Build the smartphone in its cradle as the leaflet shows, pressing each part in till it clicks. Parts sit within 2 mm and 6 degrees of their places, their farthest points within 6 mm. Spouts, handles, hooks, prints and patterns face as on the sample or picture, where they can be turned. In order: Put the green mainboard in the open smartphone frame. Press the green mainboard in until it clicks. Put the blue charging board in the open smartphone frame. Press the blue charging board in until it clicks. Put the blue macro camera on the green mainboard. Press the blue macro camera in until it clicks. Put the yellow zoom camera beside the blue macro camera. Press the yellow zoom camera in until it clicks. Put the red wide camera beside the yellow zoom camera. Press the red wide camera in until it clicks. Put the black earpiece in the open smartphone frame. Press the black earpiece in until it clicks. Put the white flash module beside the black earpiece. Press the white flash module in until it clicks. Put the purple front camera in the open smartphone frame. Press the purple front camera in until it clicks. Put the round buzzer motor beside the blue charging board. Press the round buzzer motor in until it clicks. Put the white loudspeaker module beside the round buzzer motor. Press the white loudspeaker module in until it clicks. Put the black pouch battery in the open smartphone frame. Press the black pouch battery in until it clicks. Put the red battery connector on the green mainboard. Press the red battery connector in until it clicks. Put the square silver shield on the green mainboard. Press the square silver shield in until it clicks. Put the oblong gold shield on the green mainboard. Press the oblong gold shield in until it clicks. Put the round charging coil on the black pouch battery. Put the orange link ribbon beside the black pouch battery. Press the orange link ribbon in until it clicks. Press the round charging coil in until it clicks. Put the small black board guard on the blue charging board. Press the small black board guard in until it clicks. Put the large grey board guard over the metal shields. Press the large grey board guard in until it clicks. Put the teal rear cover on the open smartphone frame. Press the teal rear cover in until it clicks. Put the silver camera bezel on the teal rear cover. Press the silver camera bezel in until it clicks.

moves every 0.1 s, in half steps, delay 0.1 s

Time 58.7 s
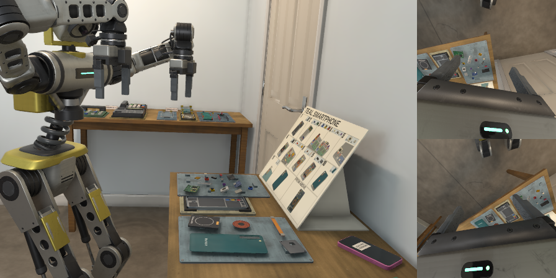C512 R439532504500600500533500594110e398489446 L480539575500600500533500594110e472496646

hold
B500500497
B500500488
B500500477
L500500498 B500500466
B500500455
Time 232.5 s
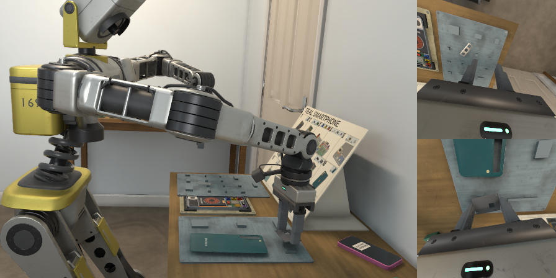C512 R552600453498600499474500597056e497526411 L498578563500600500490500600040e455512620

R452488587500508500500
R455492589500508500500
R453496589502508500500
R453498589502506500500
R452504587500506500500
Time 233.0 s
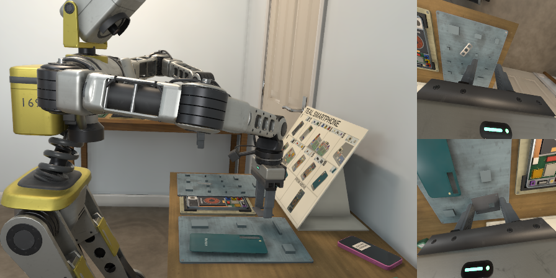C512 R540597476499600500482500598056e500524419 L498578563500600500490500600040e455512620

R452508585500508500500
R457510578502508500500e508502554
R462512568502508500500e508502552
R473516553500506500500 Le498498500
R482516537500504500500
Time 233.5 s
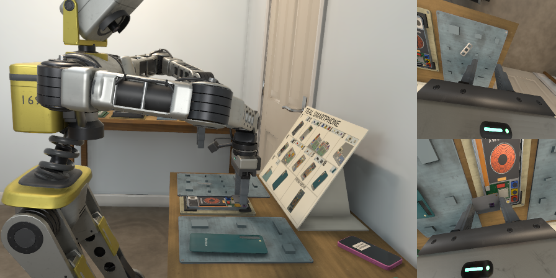C512 R528599499500600500489500599056e503525434 L498578563500600500490500600040e455512620

R490510521
R494512508500502500500
R499506502
hold
hold
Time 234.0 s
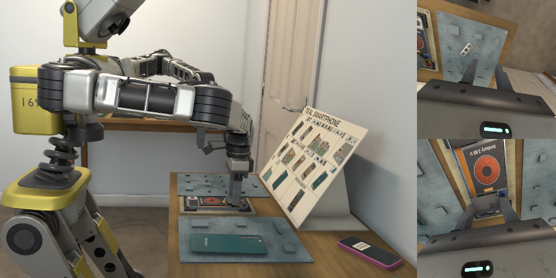C512 R525602504500600500491500600056e503527439 L498578563500600500490500599040e455511620

R500500500
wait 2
R500504500500500502500
R502506500
R502506500500500502500
hold
R500502500
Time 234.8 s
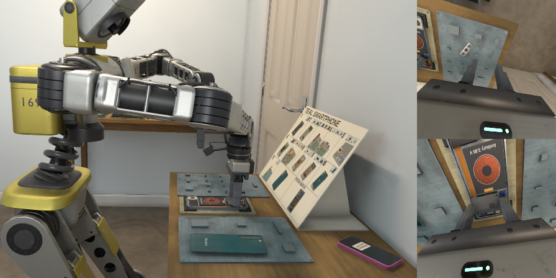C512 R525603504498600500491500600056e503528439 L498578563500600500490500600040e455511620

hold
hold
R500500500500500500504
hold
hold
R500496500500500498500
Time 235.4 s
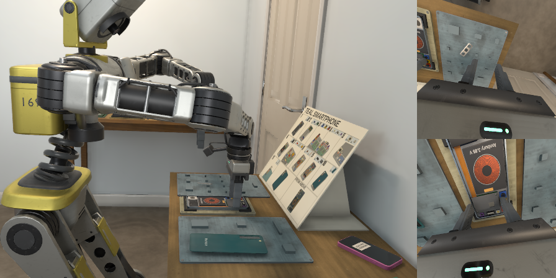C512 R525603504498600500491499600060e503528439 L498578563500600500490500600040e455511620

R500492500499500496472
hold
R500498498
hold
hold
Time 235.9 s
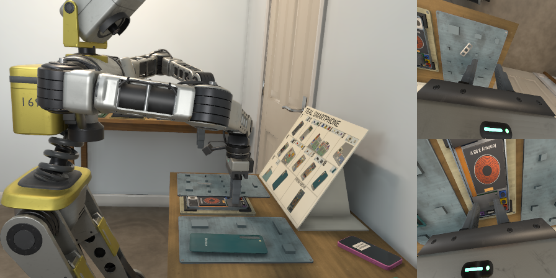C512 R525602504500600500491500600032e503527439 L498578563500600500490500600040e455511620

R500502500
R500506500
R500510500
R500512500
R500516500
R500526498
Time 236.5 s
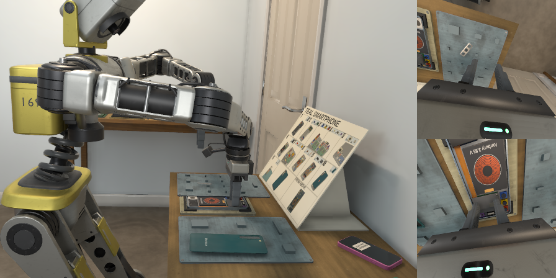C512 R525603504500600500491500600032e503528439 L498578563500600500490500600040e455511620

R500534498
R501542496
R501544496
hold
hold
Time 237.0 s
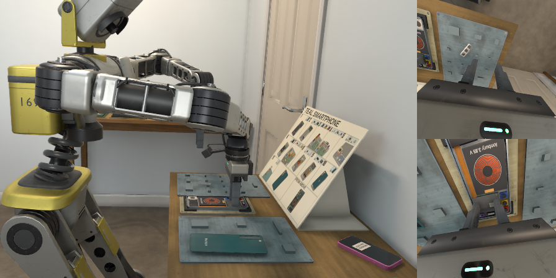C512 R525604504501600500491500600032e503528439 L497578563500600500490500600040e455511620

R500520498
R501500496500500500500
R499484488
R498472476501500498540
R494472456500502500540
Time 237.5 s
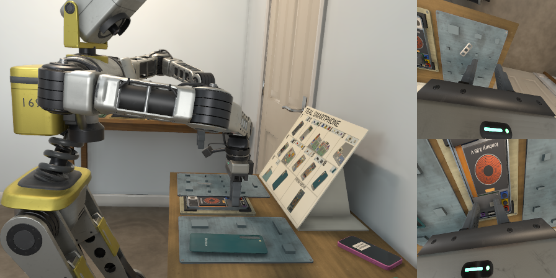C512 R525603503500600500491500600032e503527437 L498578563500600500490500600040e455512620

R493480436500502500540
R491486418500502500527
R488490406
R489492400499502502500
R489498398
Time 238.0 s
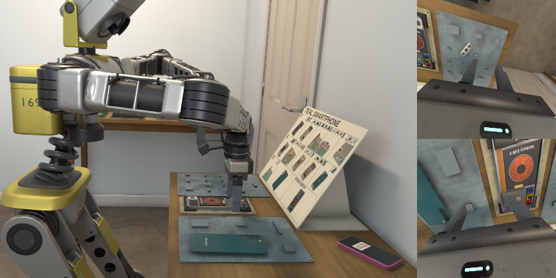C512 R523597484501600501492499600092e500523418 L498578563500600500490500600040e455511620

R489504400500502500500
R489508402500502500500
R489512410498502500500
R492514422498502500500
R494518440
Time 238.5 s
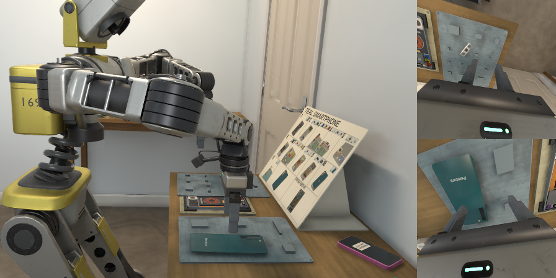C512 R519598457501600500494500600092e488522396 L498578563500600500490500600040e455511620

R494520458500502502500
R497518478
R500512490
hold
R500502500
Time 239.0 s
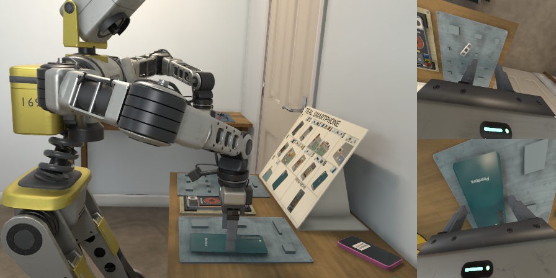C512 R518603447500600500496500600092e482524389 L498578563500600500490500599040e455511620

hold
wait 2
R500506500
R500512498500502500500
R498514499
R498510500
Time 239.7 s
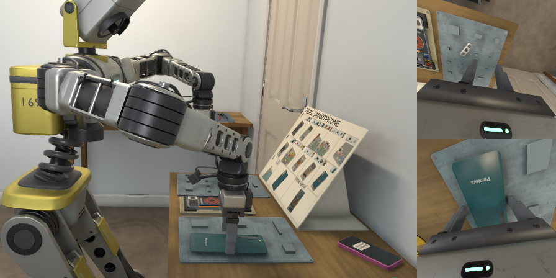C512 R518604447500600500496500600092e482524389 L498578563500600500490500600040e455511620

hold
R502502500
hold
R500500500
R498500500500500500497
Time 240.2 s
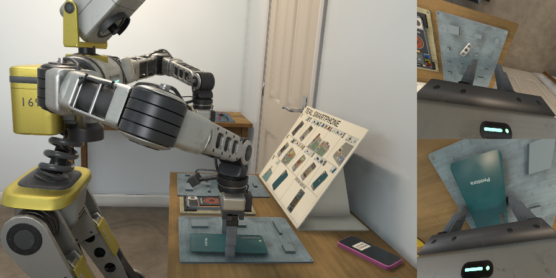C512 R518605447500600500497500600092e482525390 L498578563500600500490500600040e455511620

hold
R500500500500500500497
hold
R500500500500500500497
hold
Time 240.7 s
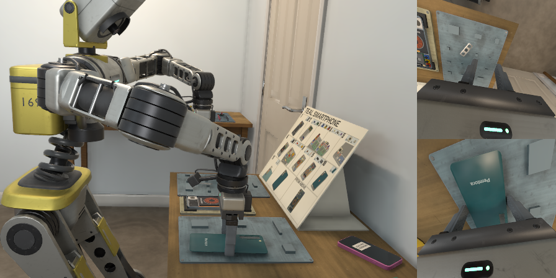C512 R518605447500600500497500600084e482525390 L498578563500600500490500600040e455511620

R500500500500500500497
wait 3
R500490502
R500478508e505484505
R498466525
R494462546500498500500
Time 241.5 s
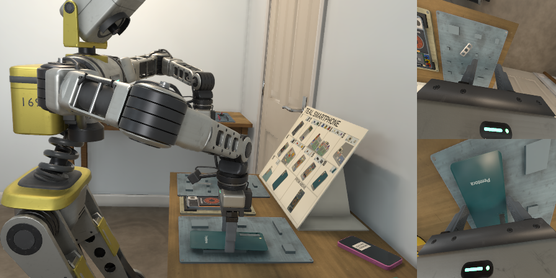C512 R518603448500600500497500600083e483523390 L498578563500600500490500600040e455511620

R494464571
R492472588500498500500
R490482597500498500500
R490490599500498500500
R490498599500496500500
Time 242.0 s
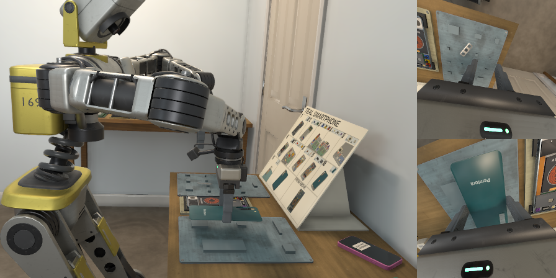C512 R516595471500600500495500600083e495521407 L498578563500600500490500599040e455511620

R492504596e536502586
R492510588500498500500
R493516578500498500500
R495520559502498500500
R496520538502498500500
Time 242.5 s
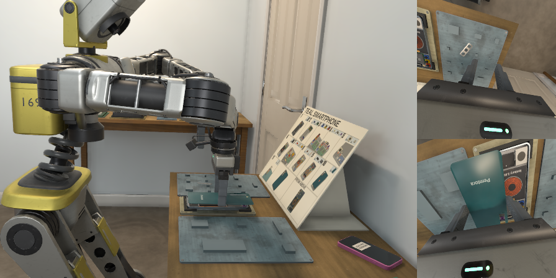C512 R514596493500600499492501600083e501523425 L498578563500600500490500600040e455511620

R498516519
R498514509
hold
hold
hold
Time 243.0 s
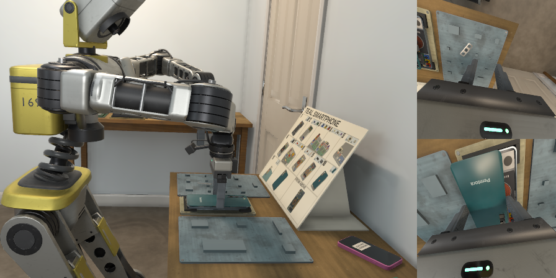C512 R513601498500600500492500600083e502526430 L498578563500600500490500600040e455511620

hold
hold
R499502515
R497504530
R496506534
R496508528
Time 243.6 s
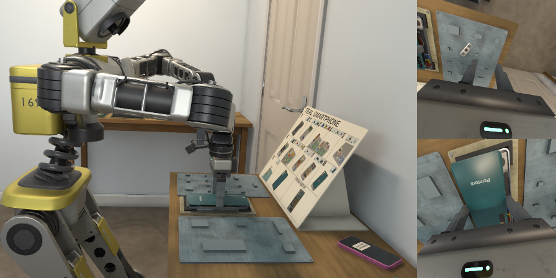C512 R513601503500600500491500600083e503526433 L498578563500600500490500599040e455511620

R497510515
R499510504
R500506500
R500504500
hold
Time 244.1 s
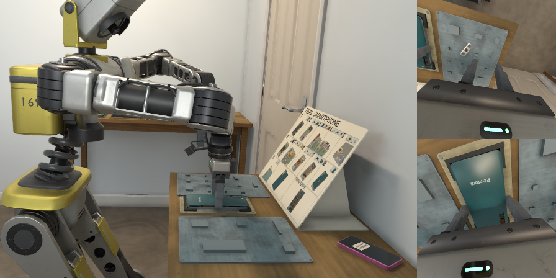C512 R513603505500600500492500600083e503528437 L498578563500600500490500600040e455511620

hold
hold
R500500500500498500504
hold
R500496500
R500488500500502500500
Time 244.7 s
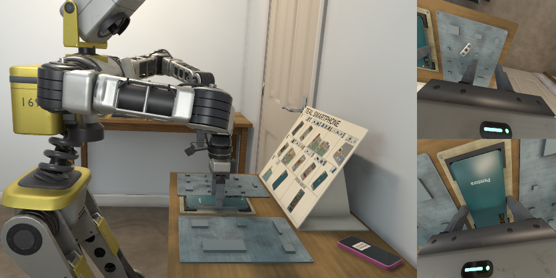C512 R513603505500600500491500600087e503528437 L498578563500600500490500600040e455511620

R500486500
hold
R502502500500500500465
R502504500
R500506500
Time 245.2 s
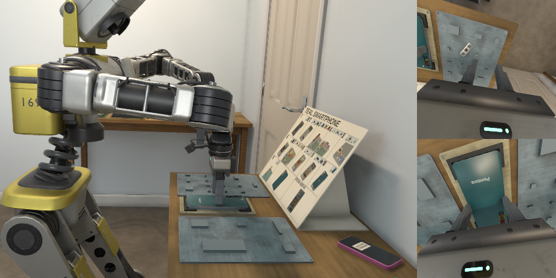C512 R513602505500600500492500600055e503527437 L498578563500600500490500600040e455511620

R500510500
R500514500
R500520498
R500528498
R499534496
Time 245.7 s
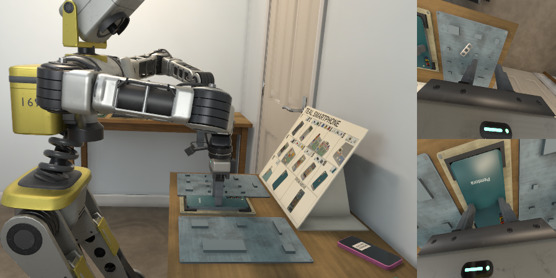C512 R513603505500600500491500600052e503528437 L498578563500600500490500600040e455511620

R499540496
hold
hold
R500518498 L506504492
R500498498500500500500 L509510484498504500486
R499482488 L514522472494514499500
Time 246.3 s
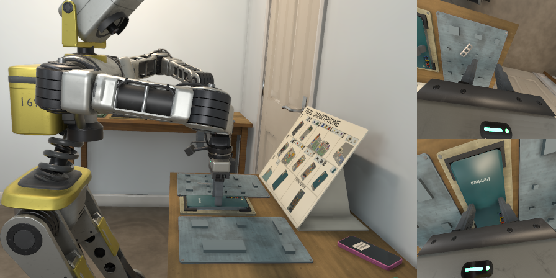C512 R513603505500600500491500600052e503528437 L498578562500600500490500599040e456511619

R500468475502500500488 L516534463489524496500
R498462457 L521550456485534495500
R498462439 L523564456480542494500
R498460420 L518566461479544490500
R497460406498498500500 L511560469479544488500
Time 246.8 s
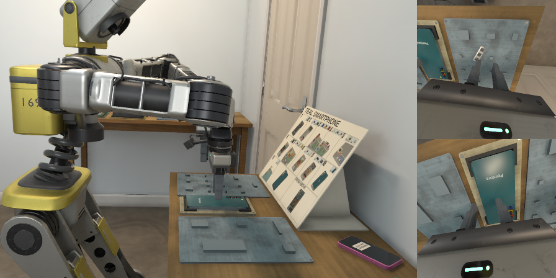C512 R512594494501600501491499600040e501521422 L503592551501599486520513597026e463518616

R495462399e466468405 L507548478483538490500
R496462396e455468406 L505538486488528493500
R496464396 L503524493493516496500e502508500
R497468398 L501512498
R497472406 L501506498500502498500
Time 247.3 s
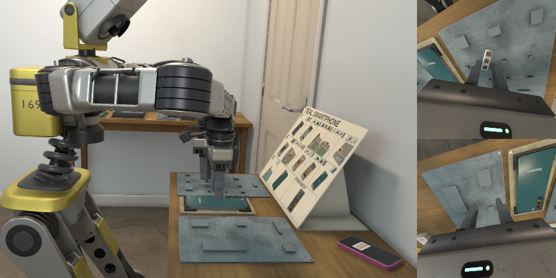C512 R511584466501600501491500600040e487514396 L505602547503597474546522586026e464522615

R497476417
R499480434498498500500 L500500500
R499486453
R499492469
R500496484
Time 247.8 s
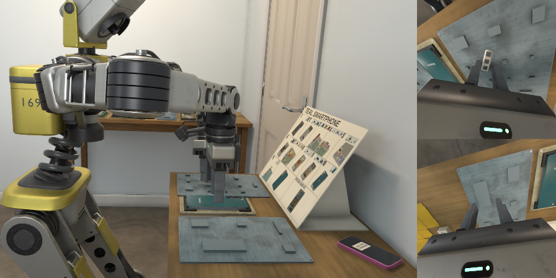C512 R510578448501600500490500599040e477514385 L505603547503596474547522586026e464522615

R501498494
R500500498
hold
hold
L501506498
L501512496502500500500
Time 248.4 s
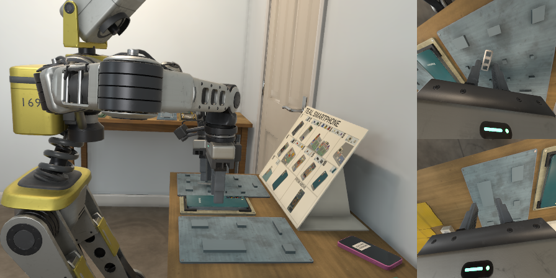C512 R510578446500600500490500599040e475514384 L505603547503597474546522586026e465522615

L501512496
L501508498
L500506500
hold
L500500500
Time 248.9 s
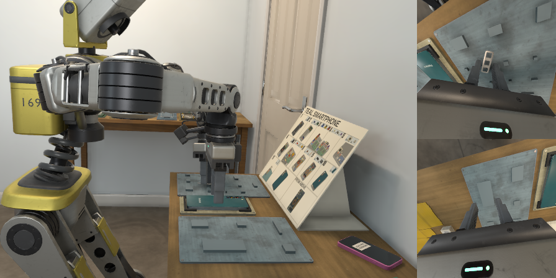C512 R510578446500600500490500599040e475514384 L505605546503597475547521586026e466523614

hold
L500500500500498500497
hold
L500500500500500500497
hold
